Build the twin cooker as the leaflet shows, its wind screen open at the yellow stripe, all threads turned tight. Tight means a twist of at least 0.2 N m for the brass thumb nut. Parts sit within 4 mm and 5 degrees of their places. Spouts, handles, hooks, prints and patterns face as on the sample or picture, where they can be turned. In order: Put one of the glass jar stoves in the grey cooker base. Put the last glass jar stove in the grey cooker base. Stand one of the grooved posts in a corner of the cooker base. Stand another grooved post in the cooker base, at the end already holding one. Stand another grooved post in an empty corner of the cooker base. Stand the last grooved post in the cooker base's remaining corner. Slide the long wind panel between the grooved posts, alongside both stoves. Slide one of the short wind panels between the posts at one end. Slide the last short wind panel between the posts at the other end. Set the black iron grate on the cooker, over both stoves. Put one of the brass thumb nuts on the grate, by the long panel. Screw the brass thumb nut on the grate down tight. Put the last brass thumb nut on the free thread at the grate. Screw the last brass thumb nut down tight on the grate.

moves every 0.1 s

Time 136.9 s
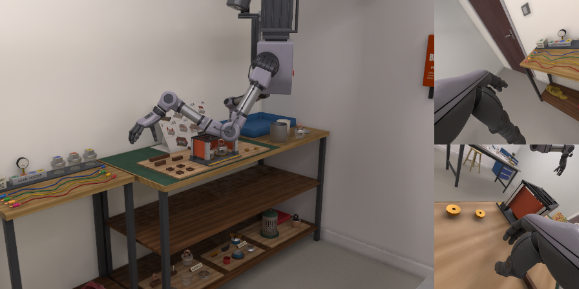C517 R526714998500600500475500403047t515516624i523578625m505578626r489540566l473537560e570626967 L413650761489599504591509541096t515512623i526395624m505394625r484394622l460398603e513643769

R500500500 B497502500
B486505500
B471510500
B458514500
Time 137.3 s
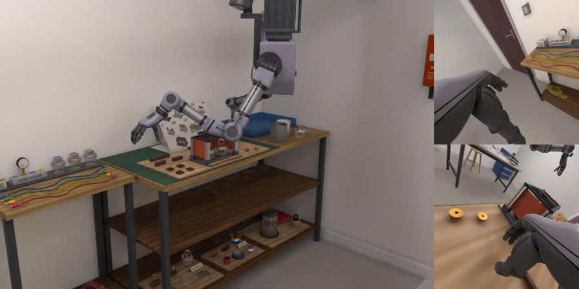C517 R531714995500600500475500403047t515516624i523578625m505578626r489540566l473537560e575626964 L418650759489599504591509541096t515512623i526395624m505394625r484394622l460398603e518643766

B448517500
B445518500
B446518500
B452516500
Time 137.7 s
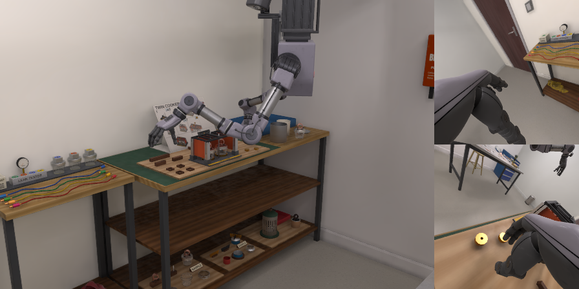C517 R553714984500600500475500403047t515516624i523578625m505578626r489540566l473537560e596626953 L440650748489599504591508541096t515512623i526395624m505394625r484394622l460398603e539643755

B462513500
B476509500
hold
hold
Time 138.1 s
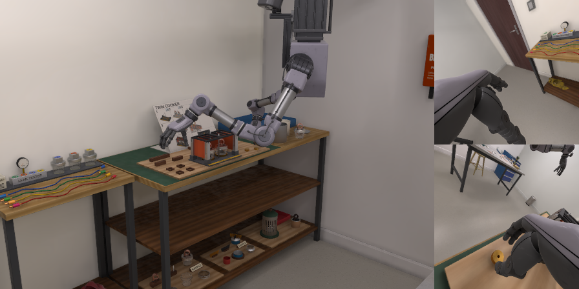C517 R564714978500600500475500403047t515516624i523578625m505578626r489540566l473537560e607626947 L450650742489599504591509541096t515512623i526395624m505394625r484394622l460398603e550643749

hold
hold
hold
hold
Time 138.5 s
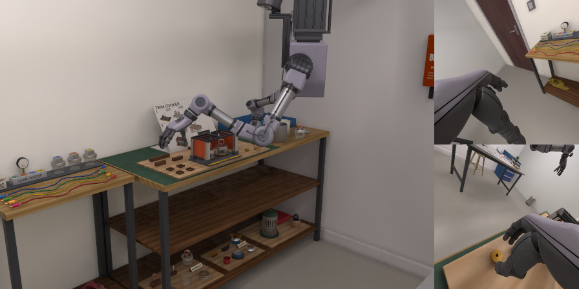C517 R563714979500600500475500403047t515516624i523578625m505578626r489540566l473537560e606626947 L449650742489599504591509541096t515512623i526395624m505394625r484394622l460398603e549643749

R500503500500505500500
R500506499500510500500
R500509499500514500500
R500512499500516500500
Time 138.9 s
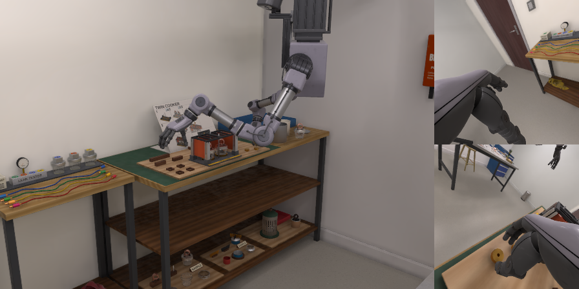C517 R563716978500600500463500407047t515516624i523578625m505578626r489540566l473537560e608626947 L450650742489599504591509541096t515512623i526395624m505394625r484394622l460398603e549643749

R500516499500513500500
R500518499501508500500
R498516500
R500512501
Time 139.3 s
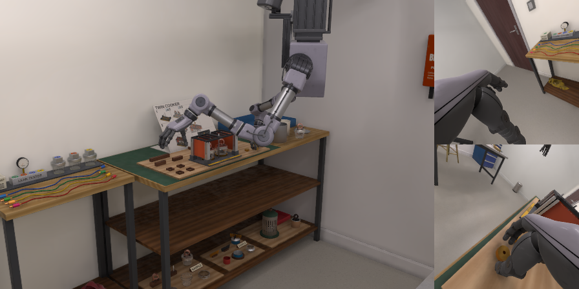C517 R563723978500600500451500413047t515516624i523578625m505578626r489540566l473537560e605629945 L450650742489599504591509541096t515512623i526395624m505394625r484394622l460398603e549643749

R500507500
R500502500500500500500
hold
hold
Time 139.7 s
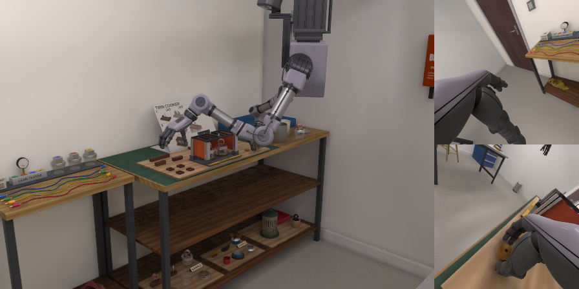C517 R562725978500600500451500413047t515516624i523578625m505578625r489540566l473537560e602629944 L450650742489599504591509541096t515512623i526395624m505394625r484394622l460398603e549643749

Rt500502500i500499500m500498500
R500499500t500505500i500495500m500495500
Rm500495500
R501499500t500504500i500496500m500495500
Rt500504500i500496500m500495500
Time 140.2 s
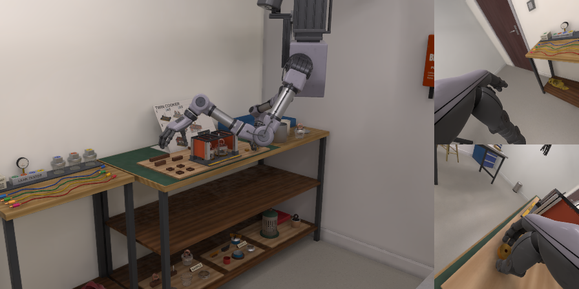C517 R563724978500600500451500413037t515521624i523573625m505573625r489540566l473537560e603629944 L450650742489599504591509541096t515512623i526395624m505394625r484394622l460398603e549643749

R500500500t500504500i500496500m500495500
Rt500504500i500496500m500495500
Rt500504500i500496500m500495500
Rt500504500i500496500m500495500
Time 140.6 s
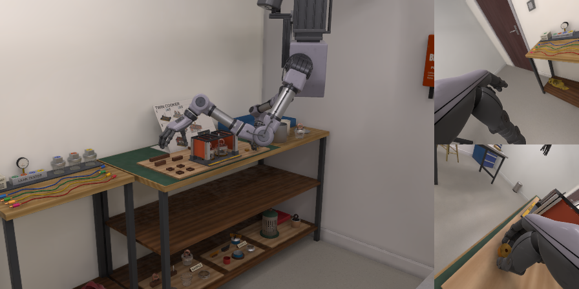C517 R563724978500600500451500413027t515525624i522568625m505567626r489540566l473537560e603629944 L450650742489599504591509541096t515512623i526395624m505394625r484394622l460398603e549643749

Rt500499500i500496500m500500499
Ri500496500m500500499
Rt500502499i500501500m500498499
Rt501511498i500498499m500494499r500500499l500501499
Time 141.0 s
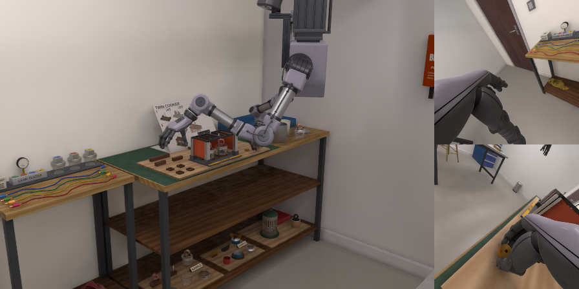C517 R562724978500600500451500413027t515524624i522565625m505566625r489540566l473537560e603629944 L450650742489599504591509541096t515512623i526395624m505394625r484394622l460398603e549643749

R500499500t501518496i500495498m500492498r500500497l500500497
R500495500i499493498m500492497
R500490501r500500497l500500497
R500483501m500491496r500500497
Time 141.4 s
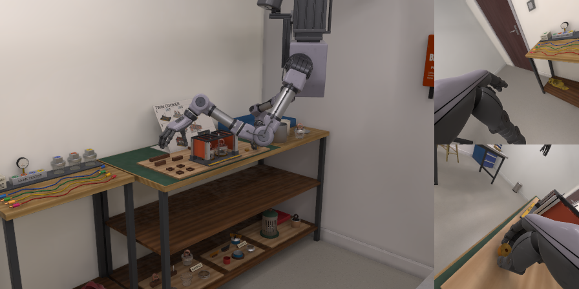C517 R563722978500600500451500413023t515527624i522565625m505565625r489540563l473537556e606629945 L450650742489599504591509541096t515512623i526395624m505394625r484394622l460398603e549643749

R496476498l500500498
R488470493500501500500t502516496r500500497l500500498
R478466488499503500500t502518495i499492498m500490497l500501498
R470465484499504500500t502520494i499491498m500489496r500501497l500501498
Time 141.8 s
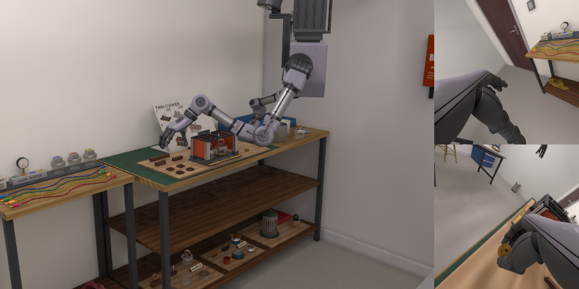C517 R557710976501600500449501414023t515527624i522565625m505565625r489540559l473538554e617622950 L450650742489599505591509541096t515512623i526395624m505394625r484394622l460398603e549643749

R467464483500504501500t502521493l500501498
R465462481500504501500r500501498
R465463482499504500500i499490497r500501499l500501499
R464463482499504500500t502520494m500488495r500501499l500501499
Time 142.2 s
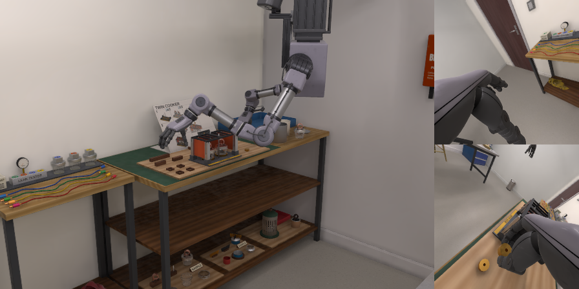C517 R543695968500600500444501417023t515527624i522565625m505565625r488542556l473539552e619616954 L450650742489599504591509541096t515512623i526395624m505394625r484394622l460398603e549643749

R464463482500504500500
R464466481500504501500
R461469480500505501500
R457476477499505500500
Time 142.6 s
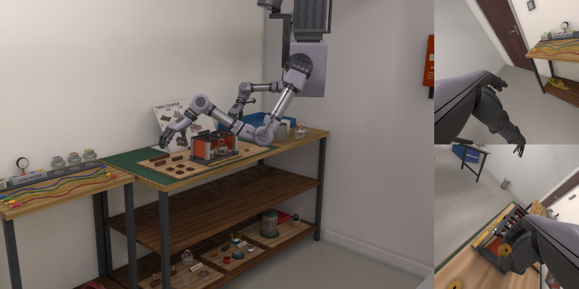C517 R527680960500600501439501421023t515527624i522565625m505565625r488542556l472540551e614617954 L450650742489599504591509541096t515512623i526395624m505394625r484394622l460398603e549643749

R455484476500504500500
R452492475500504500500
R451498475500504500500
R451501474500504500500
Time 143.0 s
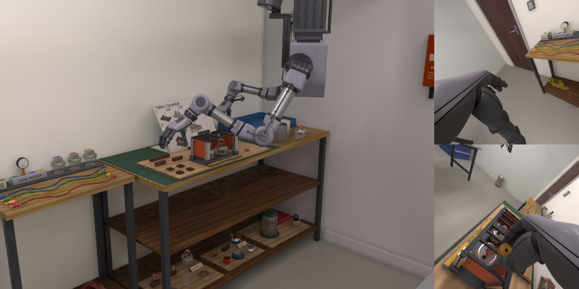C517 R507676950500600500434500425023t515527624i522565625m505565625r488542556l472540551e596631942 L450650742489599504591509541096t515512623i526395624m505394625r484394622l460398603e549643749

R455504475500504500500
R462508480501503501500
R470511484501503501500
R479510489
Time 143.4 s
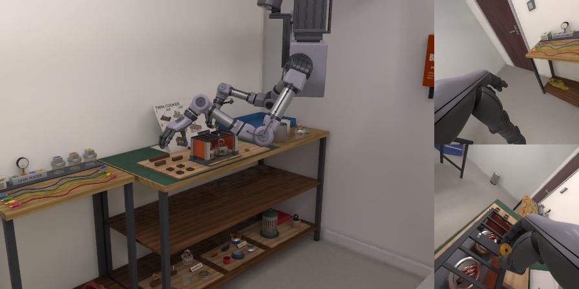C517 R491679941500600500430500428023t515527624i522565625m505565625r488542556l472540551e578637928 L450650742489599504591509541096t515512623i526395624m505394625r484394622l460398603e549643749

R488506494
R495503498
hold
hold
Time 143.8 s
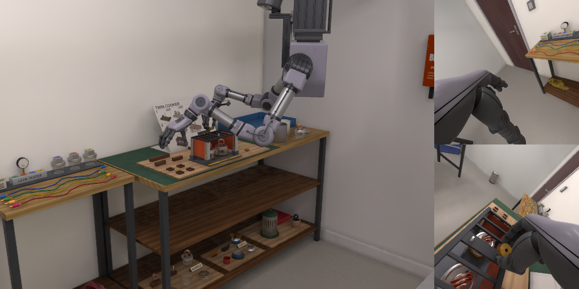C517 R487681940500600500430500429023t515527624i522565625m505565625r488542556l472540551e575637925 L450650742489599504591509541096t515512623i526395624m505394625r484394622l460398603e549643749

hold
R500500500
hold
R500502501
R500505503
R500506502
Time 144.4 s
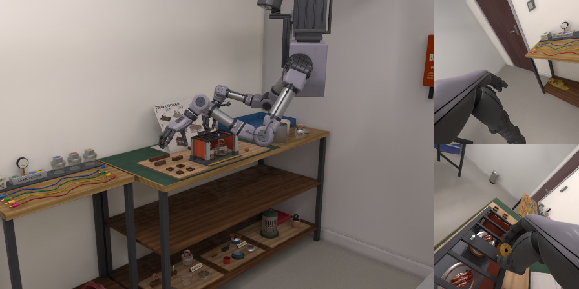C517 R487682940500600500430500429023t515527624i522565625m505565625r488542556l472540551e575637925 L450650742489599504591509541096t515512623i526395624m505394625r484394622l460398603e549643749

R500506501
R500507500
R500507500
R500506500
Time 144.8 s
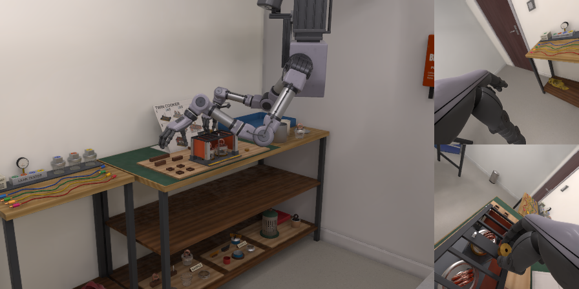C517 R487685940500600500430500429023t515527624i522565625m505565625r488542556l472540551e574637925 L450650742489599504591509541096t515512623i526395624m505394625r484394622l460398603e549643749

R500505500
R500503500500501500500
hold
hold
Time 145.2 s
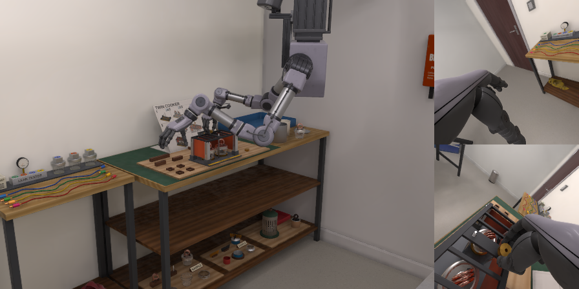C517 R487685940500600500429500429023t516527624i522565625m505564625r488542556l472540551e575637925 L450650742489599504591509541096t515512623i526395624m505394625r484394622l460398603e549643749

R500501499500508500500
R500499499500517500500t500521494r500501500l500501500
R500500499500531499500
R499500499500543499500
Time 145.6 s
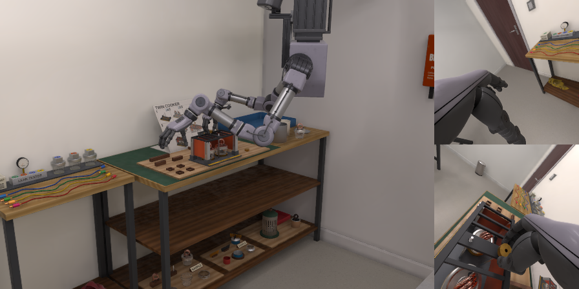C517 R487685940501600500414501449023t515526624i522564625m505564625r488543556l472540551e580641923 L450650742489599505591509541096t515512623i526395624m505394625r484394622l460398603e549643749

R499500500500547500500
R499501500500549501500
R499500500501549501500
R500500500501546500500
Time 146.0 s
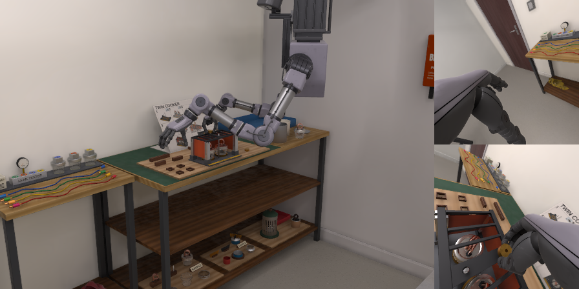C517 R487685940500600499401500516023t514526624i522564625m505564625r488543556l472540551e586649911 L450650742489599504591509541096t515512623i526395624m505394625r484394622l460398603e549643749

R500500500501530500500
Rt504521494i499492497
hold
hold
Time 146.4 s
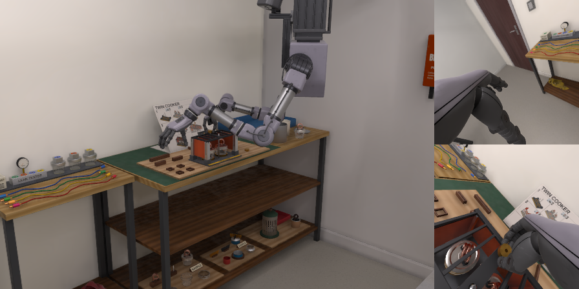C517 R487685940500600500409500542023t515526624i522564625m505565625r488543556l472540551e585650904 L450650742489599504591509541096t515512623i526395624m505394625r484394622l460398603e549643749

Rt502516496i500493499m500491497
R500499500t500505499i500498500m500497499
Rt499500500i500500499m500501500
Rt500499500i500500499
Ri500501500
Rt500499499m500501499
Rt500497500i500503500m500503500
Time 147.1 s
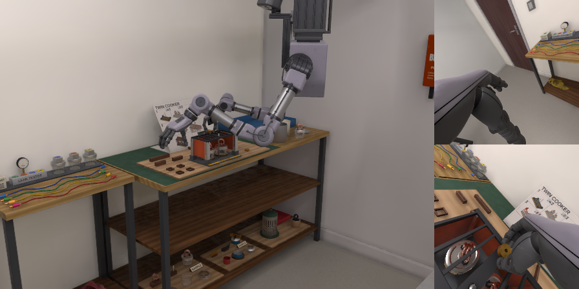C517 R487685940500600500409500541028t514524624i522567625m505567625r488543556l472540551e585650904 L450650742489599504591509541096t515512623i526395624m505394625r484394622l460398603e549643749

R500499500500497500500t500494500i501506500m500508500r500499503l500499502
R500500500500478500500t500492500i501510500m500510500r500499505l500499504
R500500500499457500500t500491500i501511500m500511500r500499505l500499504
R501499501500447500500t500490500i501512500m500510500r500499505l500499504
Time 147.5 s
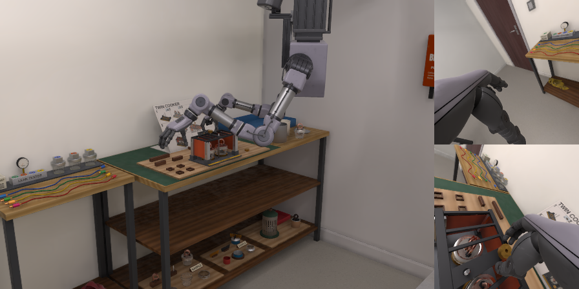C517 R487685940500600500400500502049t514515624i523579625m505579625r488542561l473539555e586648912 L450650742489599505591509541096t515512623i526395624m505394625r484394622l460398603e549643749

R501499500500445500500t501490500i501511500m500510500r500499504l500499504
R501499499499444500500i501507500r500499504l500499503
R500499501499444500500l500499502
R500498501499444500500t500499500
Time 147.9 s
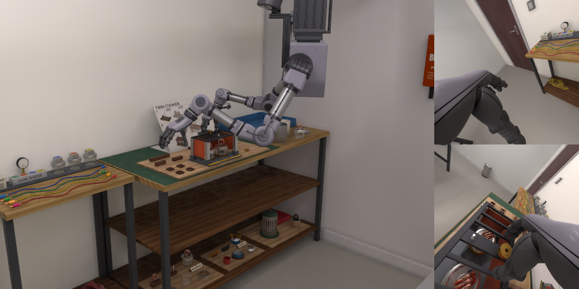C517 R488685940501600501429501429066t515506624i524587625m505587625r489540566l473538559e577639924 L450650742489599504591509541096t515512623i526395624m505394625r484394622l460398603e549643749

R500498500498447500500
R500498499498466500500
R500499498499487500500
R500502496497498501500
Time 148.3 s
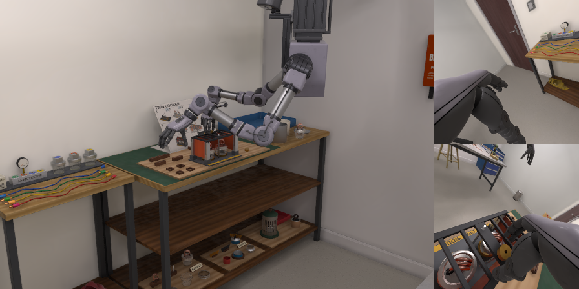C517 R488685940500600499463499407066t515506624i524587625m505587625r489540566l473538559e562630924 L450650742489599504591509541096t515512623i526395624m505394625r484394622l460398603e549643749

R496501494495500502500
hold
hold
hold
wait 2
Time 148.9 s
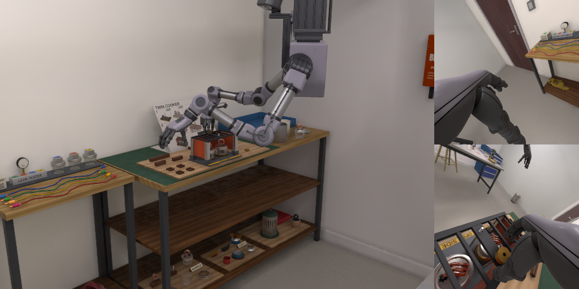C517 R486685938498600496463495407066t515506624i524587625m505587625r489540566l473538559e562630924 L450650742489599504591509541096t515512623i526395624m505394625r484394622l460398603e549643749

R503500487
R506500475
R503501471
R494500477
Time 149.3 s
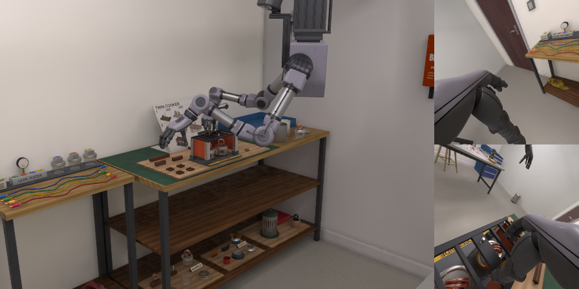C517 R488685931498600496463496407070t516502624i524587625m505587625r489540566l473538559e566635921 L450650742489599504591508541096t515512623i526395624m505394625r484394622l460398603e549643749

R484499485t499505500
R479499493t497506500
R479499506t493504500
R483500516t492499500
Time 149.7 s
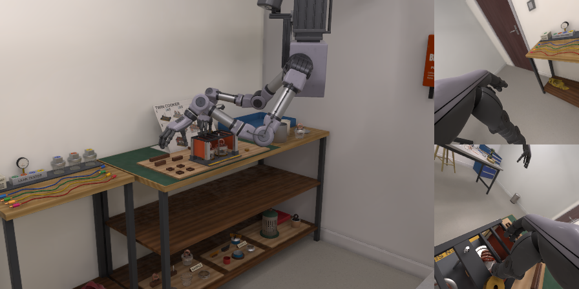C517 R481685927498600495463495407060t518513624i524587625m505587625r489540566l473538559e559632917 L450650742489599504591509541096t515512623i526395624m505394625r484394622l460398603e549643749

R495500522t494495500
R506500523t497493500
R516500517t500492500
R520501508t503492500
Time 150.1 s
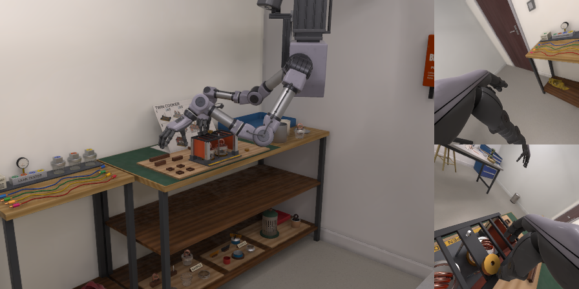C517 R482685935498600496463495407065t508508624i524587625m505587625r489540566l473538559e557628921 L449650742488599505591509541096t515512623i526395624m505394625r484394622l460398603e549643749

R520501495t506495500
R516501486t506499500
R506501480t506504500
R495500480499500500500t504506500
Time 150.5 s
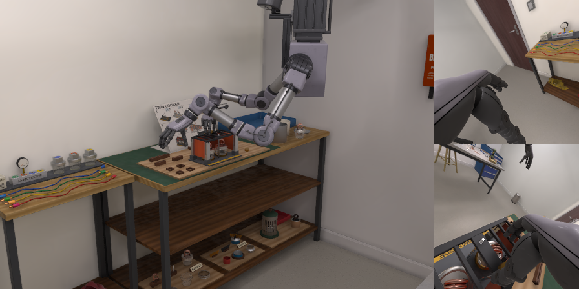C517 R488685931498600496463496407072t516500624i524587625m505587625r489540566l473538559e566635921 L450650742489599505591508541096t515512623i526395624m505394625r484394622l460398603e549643749

R484499486t501507500
R479499495t498506500
R479499507t495505500
R484499517t493500500
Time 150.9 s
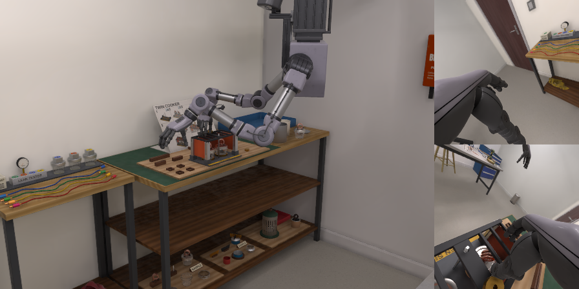C517 R481685927498600495463494407060t520512624i524587625m505587625r489540566l473538559e559632917 L450650742489599504591509541096t515512623i526395624m505394625r484394622l460398603e549643749

R495499522t493495500
R506500523t495492500
R516501517t499490500
R522501507t502490500
